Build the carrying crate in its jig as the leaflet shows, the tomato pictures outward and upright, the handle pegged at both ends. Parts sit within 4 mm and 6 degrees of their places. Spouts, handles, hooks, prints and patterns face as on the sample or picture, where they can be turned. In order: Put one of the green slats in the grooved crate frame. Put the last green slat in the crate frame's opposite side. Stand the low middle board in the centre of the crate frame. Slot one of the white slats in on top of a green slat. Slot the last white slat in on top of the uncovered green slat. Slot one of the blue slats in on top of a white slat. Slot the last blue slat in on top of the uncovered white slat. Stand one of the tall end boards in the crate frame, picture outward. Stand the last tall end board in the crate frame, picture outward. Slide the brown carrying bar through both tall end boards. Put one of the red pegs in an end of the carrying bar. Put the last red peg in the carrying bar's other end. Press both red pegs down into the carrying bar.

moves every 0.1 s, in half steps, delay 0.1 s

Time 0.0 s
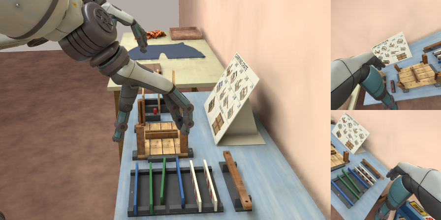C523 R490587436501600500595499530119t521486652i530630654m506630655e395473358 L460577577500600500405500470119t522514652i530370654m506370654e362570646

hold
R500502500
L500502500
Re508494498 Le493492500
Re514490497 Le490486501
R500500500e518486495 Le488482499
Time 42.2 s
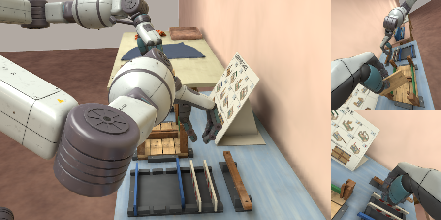C523 R522624497507600499600493505014t522541653i530575655m506575654e469570382 L485596579507599487449515585002t522453653i530431654m505431654e365555646

R519536395e453482416 L518544433500538500500
R517534413e459486432 L518554430502540501500
R512536436e469492453 L516562432502540501500
R507536464 L515560441502536501500
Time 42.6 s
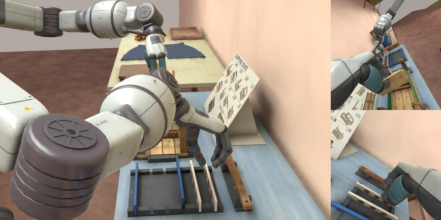C523 R526632476507600499600493505014t522541653i530575655m506575654e460567364 L488605564503599486475515596002t521453653i530431654m505431654e381562639

R505532482 L514552454500528500500
R501522496 L508544469500518500500
L503534485
L499518497
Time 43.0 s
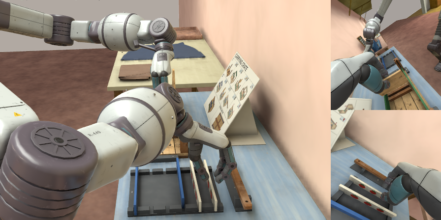C523 R527638470507600499600494505014t522541653i530575655m506575654e457568361 L491617554500599486496514599002t521453653i530431654m505431654e392569631

hold
hold
hold
Lt502486496
Li500508497
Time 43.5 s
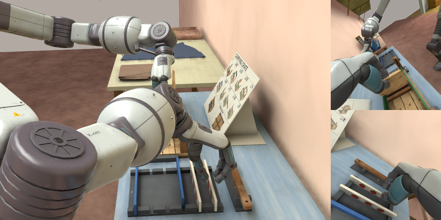C523 R527638470507600499600493505014t522541653i530575655m506575654e457568361 L491619554500599486496514599002t521453653i530431654m505431654e392570630

Lt503486495
hold
hold
Li499509497
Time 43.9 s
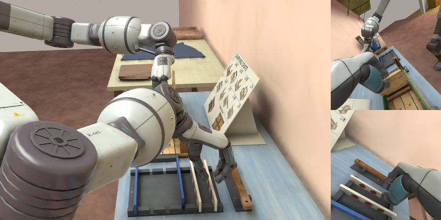C523 R527638470507600499600493505014t522541653i530575655m506575654e457568361 L491619554500599486496514599002t522453653i530431654m505431654e392570630

hold
hold
hold
hold
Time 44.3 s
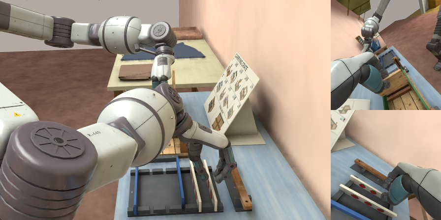C523 R527638470507600499600493505014t522541653i530575655m506575654e457568361 L491619554500599486496514599002t522453653i529431654m505431654e392570630

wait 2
L501506498502502501500
L504514498504504501500
L504518498
L500518500
L499518502
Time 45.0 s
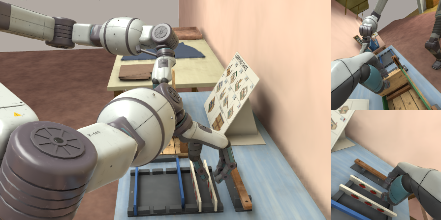C523 R527638470507600499600493505014t522541653i530575655m506575654e457568361 L492621554500599488498512599002t522453653i529431654m505431654e393571629

L499516502
L500516500500502500500e501500498
L500516500
L500516500500500500500
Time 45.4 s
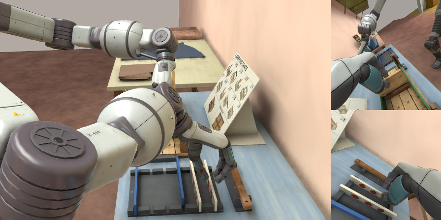C523 R527638470507600499600493505014t522541653i530575655m506575654e457568361 L491625554499599488498512599002t522453653i529431654m505431654e393572629

L500514500
L500508500
hold
hold
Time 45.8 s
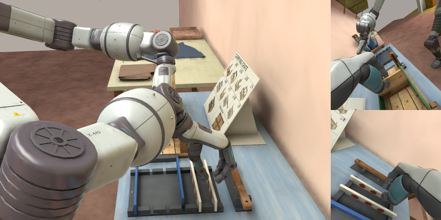C523 R527638470507600499600493505014t522541653i530575655m506575654e457568361 L492628554499599488498512599002t522453653i529431654m505431654e393573628

hold
hold
L500508500
L500514500
L498518499
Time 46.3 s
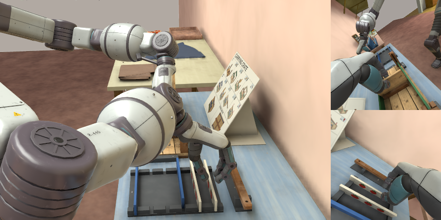C523 R527638470507600499600493505014t522541653i530575655m506575654e457568361 L492629554499599488498512599002t522453653i529431654m505431654e393573628

L500514500
L500510500
hold
hold
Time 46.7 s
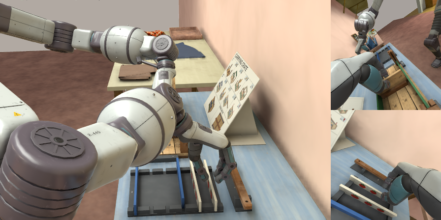C523 R527638470507600499600493505014t522541653i530575655m506575654e457568361 L492631554499599488498512599002t522453653i529431654m505431654e393574628

R500492500 Lt502490497i500507498m500503499
R501486498 L500498500t501496499i500502499m500501499
R501494498 Lt500501500i500499500m500499500
R500508500
R500512500 Lt500501500i500499500m500499500
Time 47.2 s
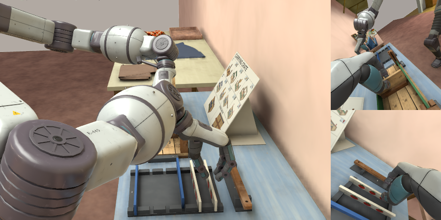C523 R527637470507600499600493505014t522541653i530575655m506575654e457567361 L492631554499599488498512599003t522454653i529430655m505430654e393574628

L500498500i500499500m500499500
L500484500t500503500i500497500m500497500
L500468500t500507500i500493500m500493500
L501454503500498500500t500508500i500493500m500492500
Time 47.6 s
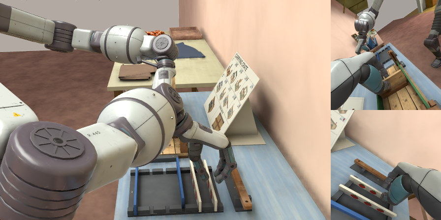C523 R527638470507600499600493505014t522541653i530575655m506575654e457568361 L492629554500599488498512599008t522456653i529428655m505428654e393573628

L499452509500494500500e494474516
L498460528500486500500
L496470545500476500500
R499500502 L496478557500468500500
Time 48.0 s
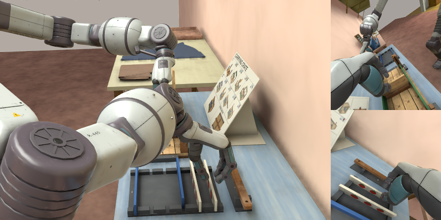C523 R527638470507600499600493505014t522541653i530575655m506575654e457568361 L491620557500599488491512599022t522463653i529421655m505421654e389569632

L496478564502462501500
L496478564502462501500
L496478567501462498500e442472533
L496480564501462498500e443470532
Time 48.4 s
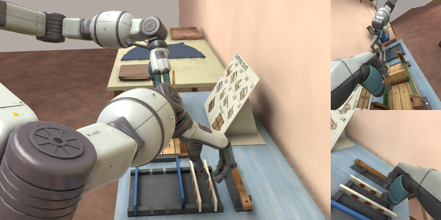C523 R527638470507600499600493505014t522541653i530575655m506575654e457568361 L491616569502599489469511594022t522463653i529421655m505421654e380566637

L496478567503462499500
L496480564502462501500
L496478567502462501500
L496478564500462500500
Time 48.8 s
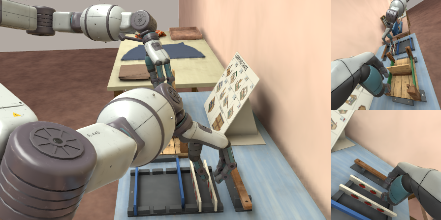C523 R527638470507600499600493505014t522541653i530575655m506575654e457568361 L490611584505600491442510581022t522463653i529421655m505421654e366559644

L497478565501462498500
L497478565503462499500
L497478565502462501500e458470516
L497478565502462501500e464466515
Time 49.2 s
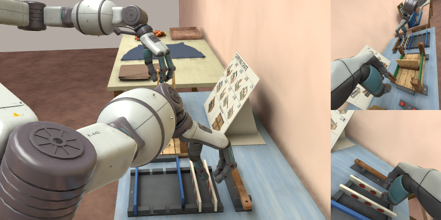C523 R527638470507600499600493505014t522541653i530575655m506575654e457568361 L490607596507600494424509564022t522463653i529421655m505421654e359555647

L496480564502462501500
L496480564502462501500
L496484564502462501500
L497486565503462499500
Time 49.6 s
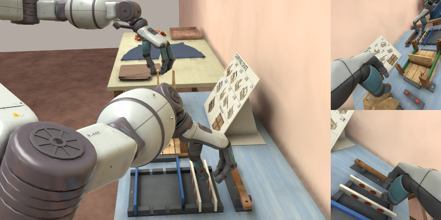C523 R527638470507600499600493505014t522541653i530575655m506575654e457568361 L489603611507600496408508538022t522463653i529421655m505421654e351549650

L497490565503462499500
L497490565502462501500
L498490561502462501500
L498496554502466501500
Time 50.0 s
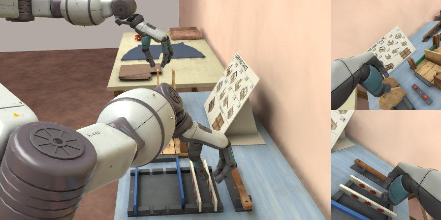C523 R527638470507600499600493505014t522541653i530575655m506575654e457568361 L488601623507600498401507516022t522463653i529421655m505421654e347547650

L498506542502474501500
L500518526500484500500
L499524512
L499520504
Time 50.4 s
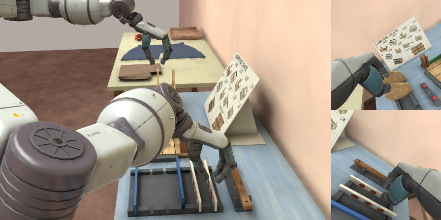C523 R527638470507600499600493505014t522541653i530575655m506575654e457568361 L488601632506600500400506496022t522463653i529421655m505421654e346547650

hold
hold
hold
hold
hold
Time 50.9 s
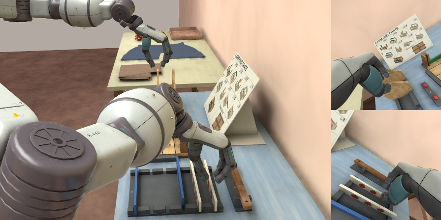C523 R527638470507600499600493505014t522541653i530575655m506575654e457568361 L488604633507600500400507496022t522463653i529421655m505421654e345547650

hold
R500512500503498499500
R502526501
R501534498
R502532501e501508506
R500528500 L500500500
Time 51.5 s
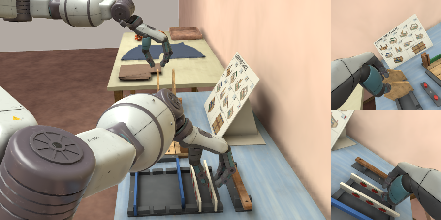C523 R527643470507600500600493505014t522541653i530575655m506575654e457570361 L488604633507600500400507496022t522463653i529421655m505421654e345547650

R500524500
R500514500
R500506500
hold
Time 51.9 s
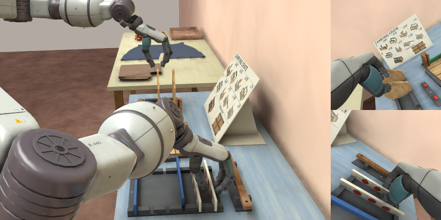C523 R527647471507600500600493505014t522541653i530575655m506575654e456571362 L488604632507600500400507496022t522463653i529421655m505421654e345547650

hold
Rt500501500i500497500m500498500
Rt500504500i500494500m500495500
hold
Rt500504500i500493499m500495500
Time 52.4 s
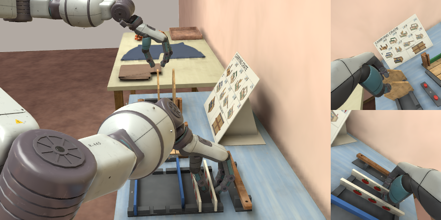C523 R527647471507600500600493505007t522544653i530571655m506571654e456572362 L488604633507600500400507496022t522463653i529421655m505421654e345547650

Rt500504500i500494499m500495500
Rt500499500i500499500m500495500
Rt500502499i499498499m500499499
Rt501509497i499494498m500498498
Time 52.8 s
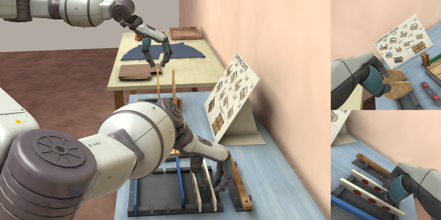C523 R527647471507600500600493505004t522543653i530568655m505568655e456571362 L488604633507600500400507496022t522463653i529421655m505421654e345547650

Rt501516495i499490496m501497497
Rt502517495i500490496m501496498
Ri500489496m501495498
Rt501515495m500495498
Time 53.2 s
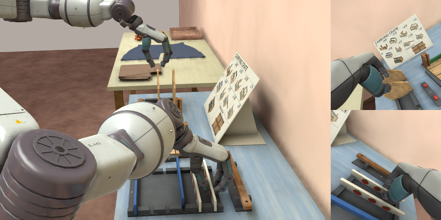C523 R527647471507600500600493505002t522546653i530568654m506568654e456572362 L488604633507600500400507496022t522463653i529421655m505421654e345547650

hold
hold
R500482500
R500464500
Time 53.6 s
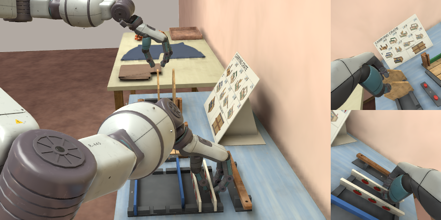C523 R527647471507600500600493505001t522546653i530568655m506568654e456571362 L488604633507600500400507496022t522463653i529421655m505421654e345547650

R501450503500496500500
R497450508499492502500
R497458519500482500500e508474496
R495472530500472500500
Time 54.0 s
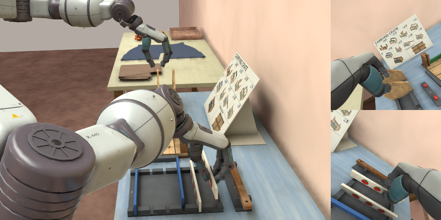C523 R527637472507600501599493511001t522546653i530567655m506568654e457567360 L488604632507600500400507496022t522463653i529421655m505421654e345547650

R493478536500464500500
R492480538501460503500
R492478541502460501500
R493478539502460501500
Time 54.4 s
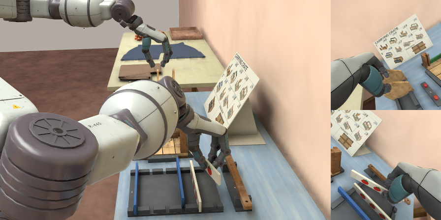C523 R525633479506600501594494534001t522546653i530567655m506568654e458564360 L488604633507600500400507496022t522463653i529421655m505421654e345547650

R492480541502460501500e512478503
R495478540502460501500e514476507
R492480541500460500500e517478511
R492478541500460500500
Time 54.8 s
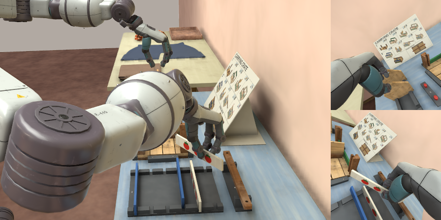C523 R524629487505600503580494559001t522546653i530567655m506568654e461561362 L488604633507600500400507496022t522463653i529421655m505421654e345547650

R492478541502460501500
R492478541502460501500
R493480539502460501500
R492480541502460501500
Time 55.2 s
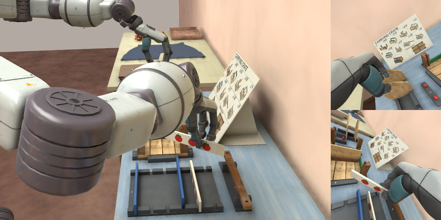C523 R522625496504600504560494580001t522546653i530567655m506568654e465557365 L488604633507600500400507496022t522463653i529421655m505421654e345547650

R495478540502460501500
R494478542500460500500e524480528
R493480539500462500500
R492480541500460500500
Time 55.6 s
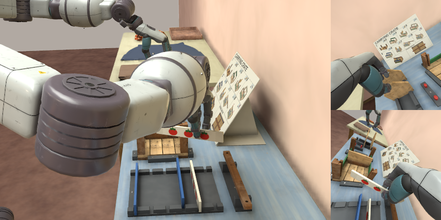C523 R521620504503600505535494593001t522546653i530567655m506568654e469553371 L488604632507600500400507496022t522463653i529421655m505421654e345547650

R492480541500460500500
R492480541500460500500
R493482539499460502500
R493484539499460502500
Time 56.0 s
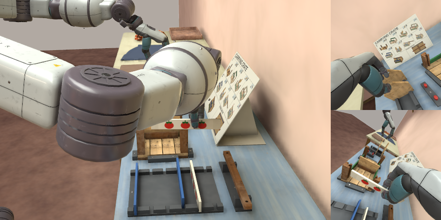C523 R519616513502600506508494600001t522546653i530567655m506568654e474553379 L488604632507600500400507496022t522463653i529421655m505421654e345547650

R492484541500460500500
R492488541500460500500e522504558
R492492541500460500500e522502560
R494494542500462500500
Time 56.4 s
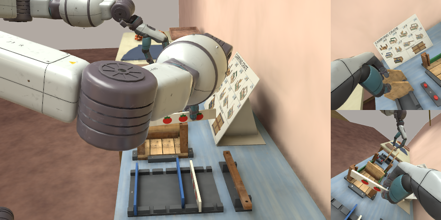C523 R517613521500600506479494598001t522546653i530567655m506568654e479554390 L488604632507600500400507496022t522463653i529421655m505421654e345547650

R492498541500462500500
R494496542500460500500
R492498541500460500500
R491498542498460499500
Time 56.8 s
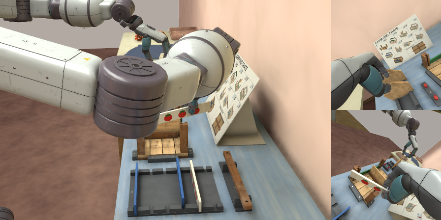C523 R516613529498600506452494588001t522546653i530567655m506568654e483556404 L488604632507600500400507496022t522463653i529421655m505421654e345547650

R492498541498462499500e516494580
R494498542498460499500e513490581
R494496542500460500500e511492582 Le503492499
R491498542500460500500
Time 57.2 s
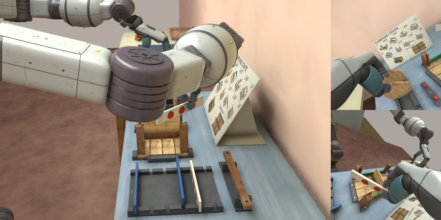C523 R514612538497600505429495571001t522546653i530567655m506568654e485556420 L488604632507600500400506496022t522463653i529421655m505421654e345547650

R492498541498462499500
R492498541498462499500
R492498541498460499500
R491498542498460499500
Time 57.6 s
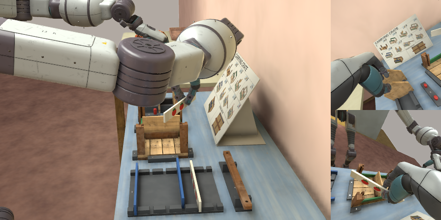C523 R512612546496600504413494548001t522546653i530567655m506568654e486555437 L488604632507600500400507496022t522463653i529421655m505421654e345546650

R491500542499460497500e492480591
R492500541499462497500
R492498541498462499500
R492498541498462499500
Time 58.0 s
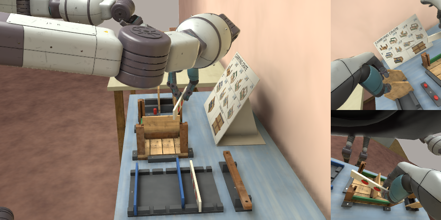C523 R511612554496600503403495522001t522546653i530567655m506568654e485552455 L488604633507600500400507496022t522463653i529421655m505421654e345546650

R492500538499464497500
R493502532499470497500
R496514521498480499500
R499522512498488499500
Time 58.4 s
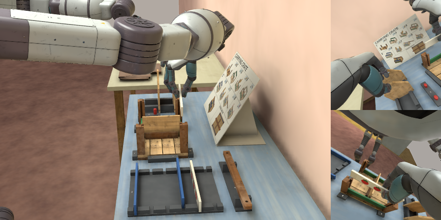C523 R509612561495600502400495498001t522546653i530567655m506568654e480550473 L488604633507600500400507496022t522463653i529421655m505421654e345546650

R501520503
hold
hold
hold
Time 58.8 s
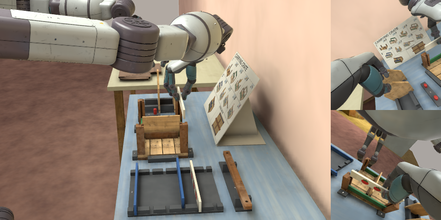C523 R509615562496600501400496495001t522546653i530567655m506568654e478550478 L488604632507600500400507496022t522463653i529421655m505421654e345546650

Rt502515495
Ri499491496
hold
hold
hold
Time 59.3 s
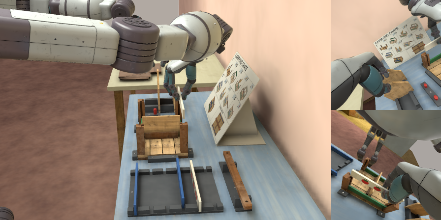C523 R509615562496600501400496495001t522546653i530568654m506568654e478550477 L488604633507600500400507496022t522463653i529421655m505421654e345546650

hold
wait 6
R499508502498500499500
R499514502497498498500
R497518501
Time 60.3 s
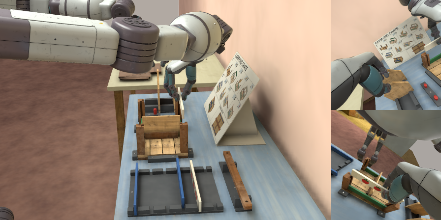C523 R509616562496600500400496495001t522546653i530568654m506568654e478551478 L488604632507600500400507496022t522463653i529421655m505421654e345546650

R500514500
R500514500e498500499
R500514500
R500514500
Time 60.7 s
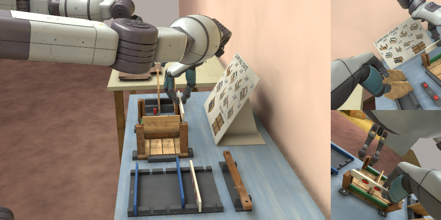C523 R509619562497600499400497494001t522546653i530568654m506568654e477551479 L488604632507600500400507496022t522463653i529421655m505421654e345546650

R500512500
hold
hold
hold
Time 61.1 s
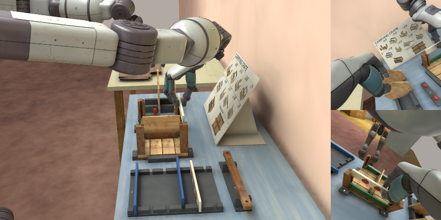C523 R509621562497600499400497494001t522546653i530568654m506568654e477552479 L488604633507600500400507496022t522463653i529421655m505421654e345546650

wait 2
R500518500
R500534500
R500548500
R500548500
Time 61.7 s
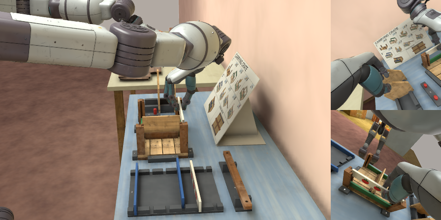C523 R509625562497600499400497494001t522546653i530568654m506568654e476554480 L488604632507600500400507496022t522463653i529421655m505421654e345546650

R500546500
R500538500
R499526502
R500518500
